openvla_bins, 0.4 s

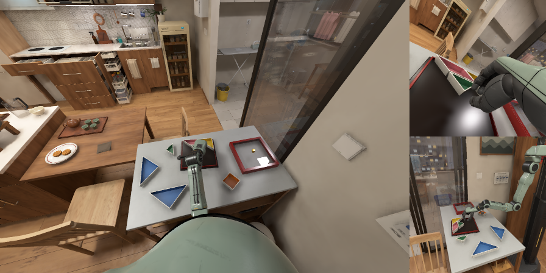R -33 100 971, 9 40 91, 18 -91 38, 15, tips 20 39 149, 30 72 150, 8 73 150, -13 48 79. Base. Camera 848, 0 -69 -72

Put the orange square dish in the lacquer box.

170 162 102 129 96 94 33 128 128 128 128 128 128 128 128 128 128 128 128 128 128 128
